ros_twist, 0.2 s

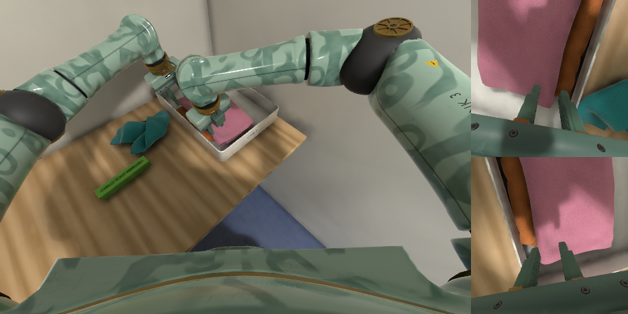R 512 50 76, 24 -6 -97, 65 -73 20, 30. L 650 177 73, 9 -19 -98, -65 74 -20, 30. Base. Camera 163 -2 484, 50 -2 -87, -3 -100 0

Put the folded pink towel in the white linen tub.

right_twist: {linear: {x: 0.003, y: -0.005, z: 0.111}, angular: {x: -0.10, y: -0.11, z: 0.00}}
right_gripper: {position: 0.030}
left_twist: {linear: {x: 0.008, y: -0.004, z: 0.110}, angular: {x: -0.12, y: -0.10, z: 0.00}}
left_gripper: {position: 0.030}
cmd_vel: {linear: {x: 0.000, y: 0.000}, angular: {z: 0.00}}
